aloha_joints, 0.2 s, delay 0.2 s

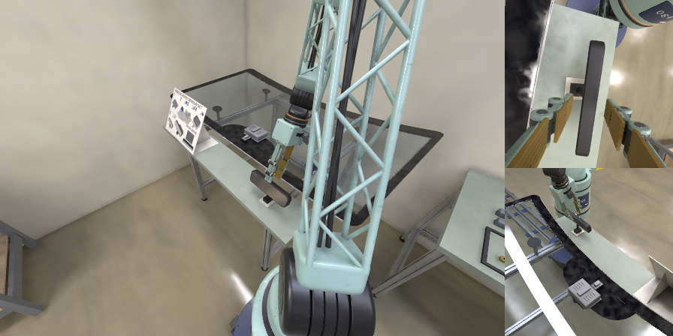R joints 48 26 131 21 40 -66, 399 -296 104, 0 34 -94, 1 94 34, 56. Torso joints 151. Camera 41 155 683, 54 -49 -69, -67 -74 0
[0.842, 0.462, 2.286, 0.371, 0.690, -1.156, 0.32, 0.151]

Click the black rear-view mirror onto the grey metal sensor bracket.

[0.832, 0.483, 2.302, 0.391, 0.655, -1.170, 0.32, 0.151]
